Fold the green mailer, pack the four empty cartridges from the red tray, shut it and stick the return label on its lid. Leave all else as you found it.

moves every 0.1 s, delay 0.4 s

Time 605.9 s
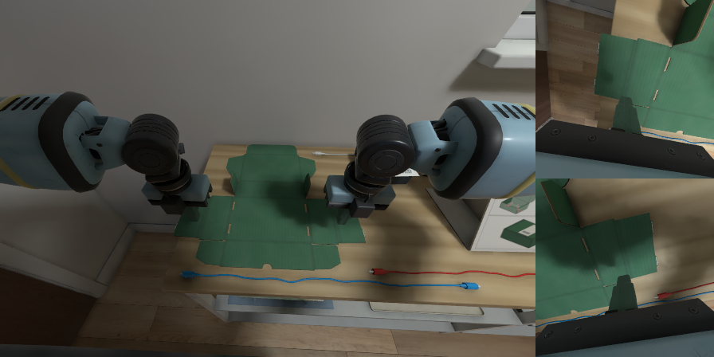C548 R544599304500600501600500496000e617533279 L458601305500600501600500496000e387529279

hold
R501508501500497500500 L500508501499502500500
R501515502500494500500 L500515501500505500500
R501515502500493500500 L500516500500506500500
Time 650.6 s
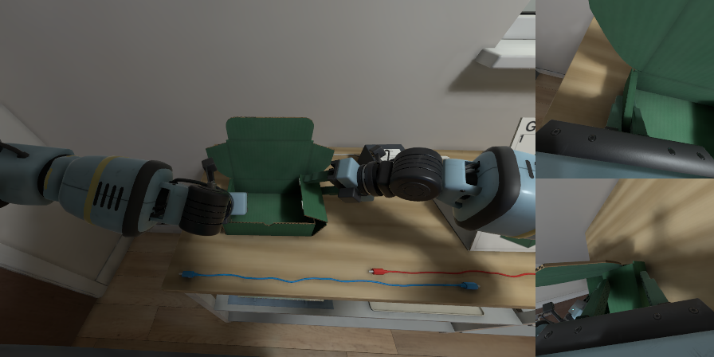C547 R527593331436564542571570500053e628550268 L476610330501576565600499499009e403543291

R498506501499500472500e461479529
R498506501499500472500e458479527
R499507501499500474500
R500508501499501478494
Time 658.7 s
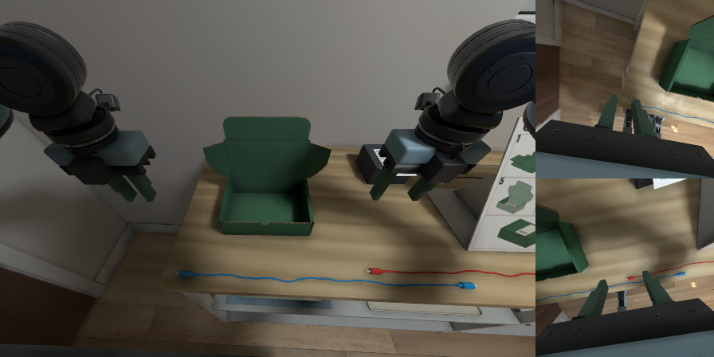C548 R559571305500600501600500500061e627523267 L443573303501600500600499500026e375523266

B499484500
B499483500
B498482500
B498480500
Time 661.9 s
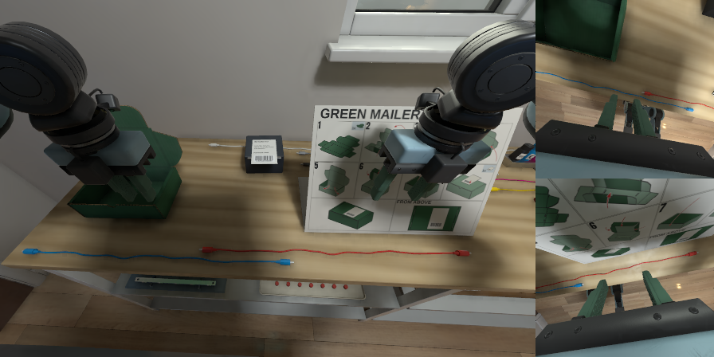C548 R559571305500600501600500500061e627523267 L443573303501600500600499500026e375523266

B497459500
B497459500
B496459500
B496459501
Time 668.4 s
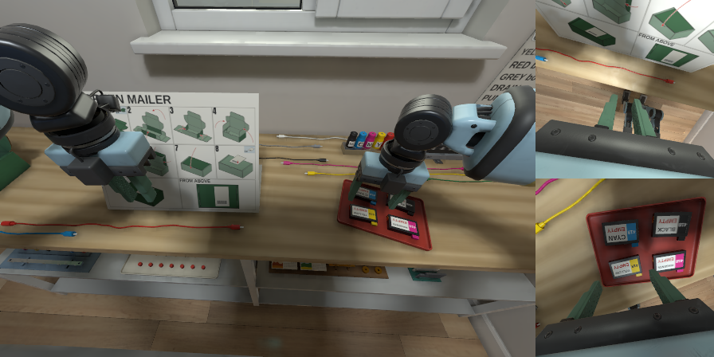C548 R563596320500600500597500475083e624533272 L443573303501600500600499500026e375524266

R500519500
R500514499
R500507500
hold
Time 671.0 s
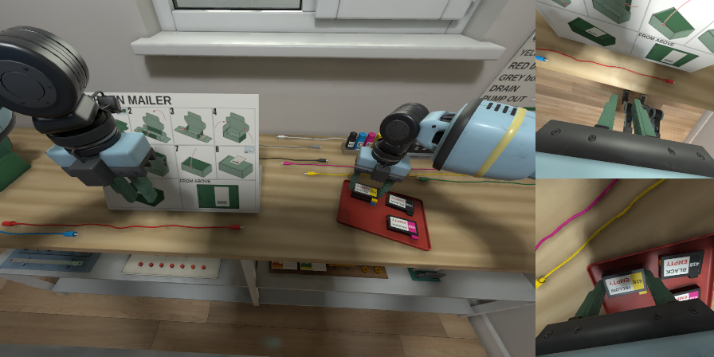C548 R570608338500600500593500463067e618540278 L443573303501600500600499500026e375524266

hold
R500495500
R500484499
R505478491500499500500
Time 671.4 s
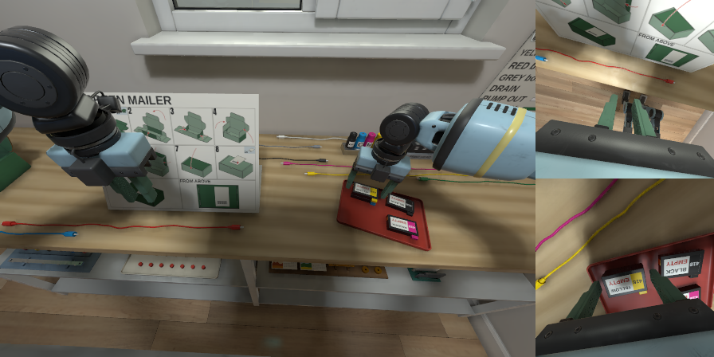C548 R570608338500600500593500462084e618540278 L443573303501600500600499500026e375524266

R515480475500498500500
R524485461500497500497e533491466
R528489454500497500500e534493461
R526494455499497500500e530497461
R521496463499497500500
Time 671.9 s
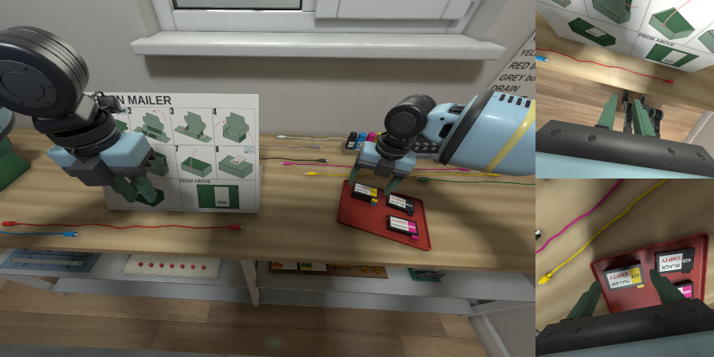C548 R571602337500600500593500463084e620538276 L443573303501600500600499500026e375524266

R514497475
R507499489
hold
R500500500
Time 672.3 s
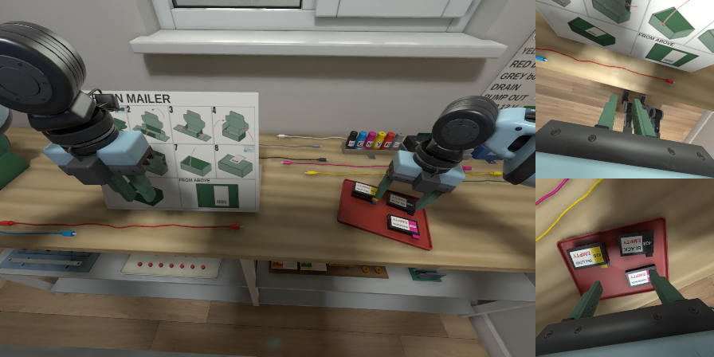C547 R582596319500600501594500467081e634534261 L443572303501600500600499500026e375523266

hold
R501507499
R503520499500499500500
R503528499
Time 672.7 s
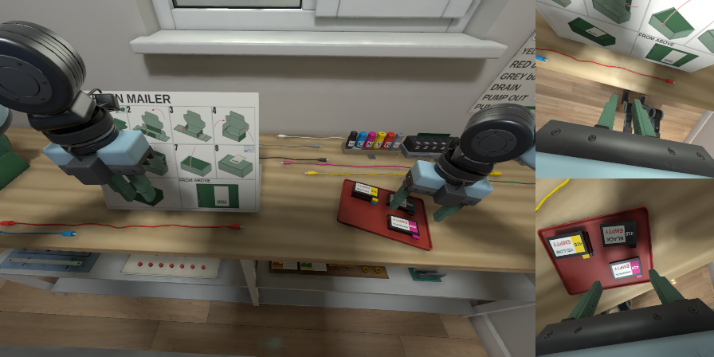C547 R586596313500600500595500468081e638535254 L443572303501600500600499500026e375523266

R502526500
R501521500
R500516500
R500511500
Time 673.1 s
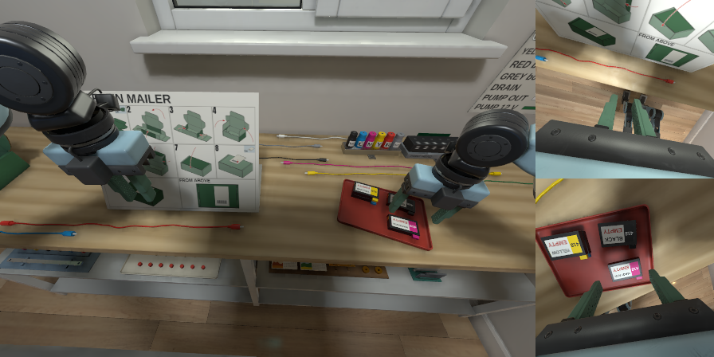C547 R587599312500600500595500469081e638536254 L443572303501600500600499500026e375523266

R500505500
hold
hold
R500500500500500500479
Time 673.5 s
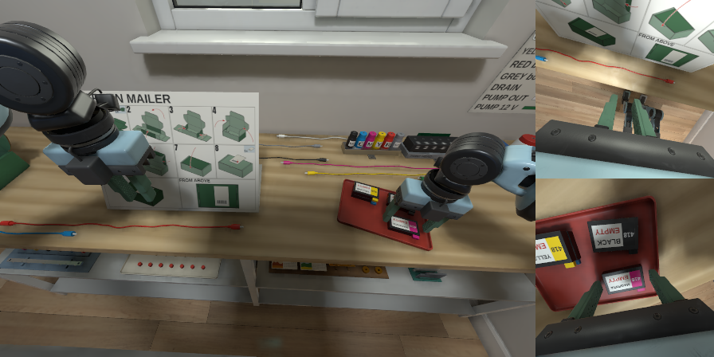C548 R587609312500600500595500469081e638540255 L443572303501600500600499500026e375523266

hold
hold
hold
hold
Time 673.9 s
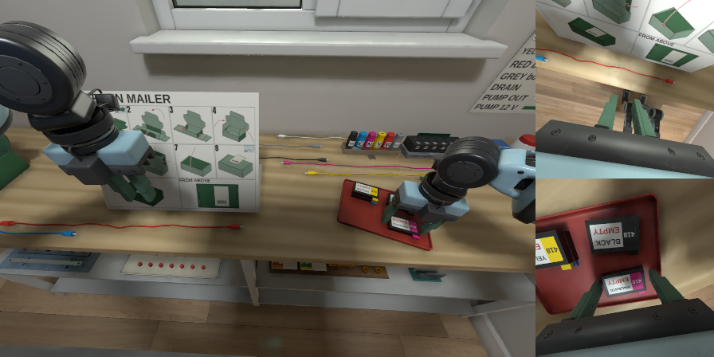C548 R587610312500600500595500469081e638540255 L443572303501600500600499500026e375523266

R500500500500500500493
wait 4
R500488500
R499477501e499489501
R494472510500501500500
R487476519500502500500
R481486530500502500500
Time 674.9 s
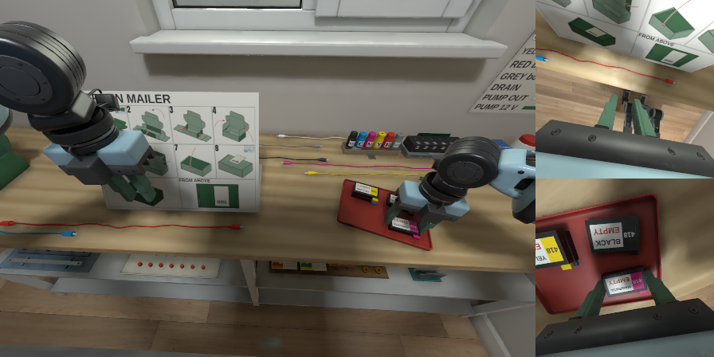C548 R587610312500600500595500469067e638540255 L443572303501600500600499500026e375523266

R477496537500503500500
R476500539500503500500
R476502537500503500500
R481506531501502500500
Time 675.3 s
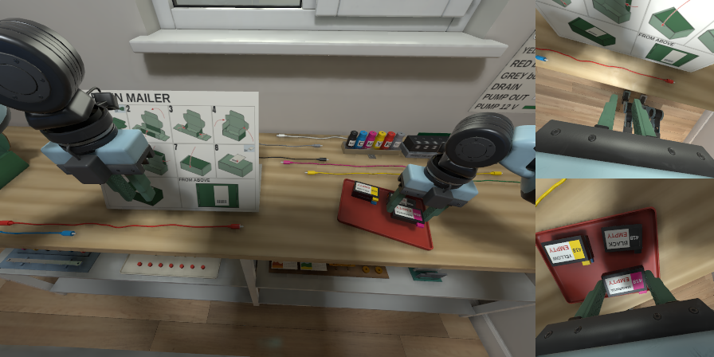C547 R585599316500600500595500468067e636535258 L443572303501600500600499500026e375523266

R486510522501502500500e480502519
R494511511
R498509504
R500506500
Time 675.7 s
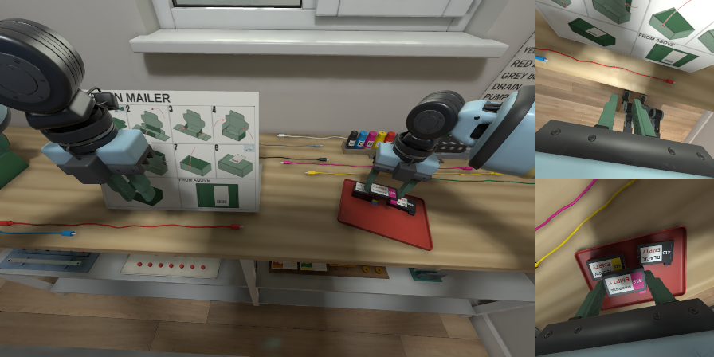C548 R573599333500600499593500463067e621536275 L443572303501600500600499500026e375523266

hold
hold
R500500500500500500517
hold
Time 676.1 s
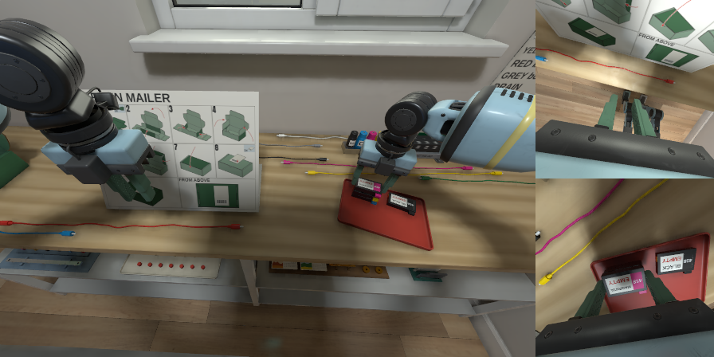C548 R570603338500600500593500462067e618536278 L443572303501600500600499500026e375523266

hold
hold
R501493500
R502480499
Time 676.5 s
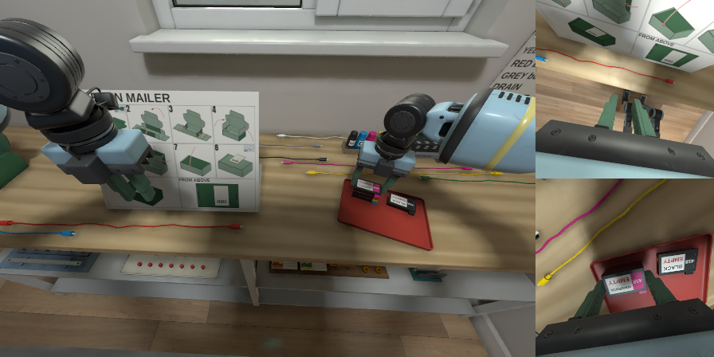C548 R570603338500600500593500462082e618537278 L443572303501600500600499500026e375523266

R516476494500501500500
R541484484500503500500
R554493479500504500500e533496465
R550497481500503500500
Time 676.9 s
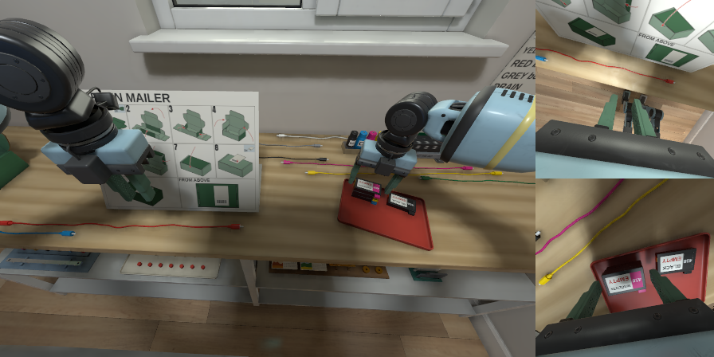C548 R570601338500600500593500462084e619536277 L443572303501600500600499500026e375523266

R533499487499502500500
R514501494499501500500
hold
hold
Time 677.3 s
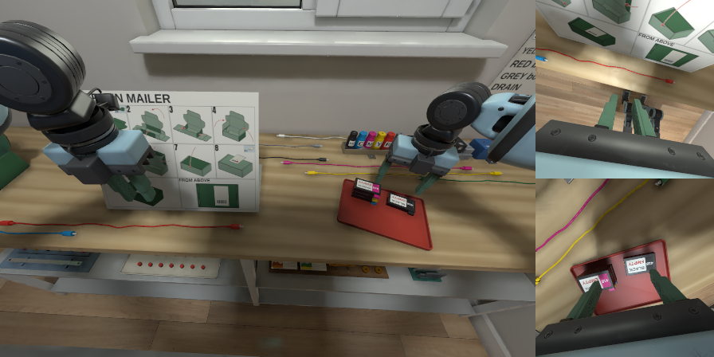C547 R590595331500600501591501458084e631534265 L443573303501600500600499500026e375524266

hold
R500511500500501500500
R500523500500503500500
R501528500
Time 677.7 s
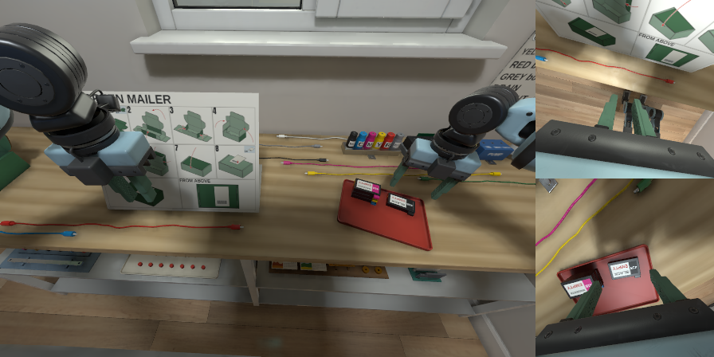C548 R593595330500600500590500457084e633535262 L443573303501600500600499500026e375524266

R500526501
R500522500
R500517500
R501509500
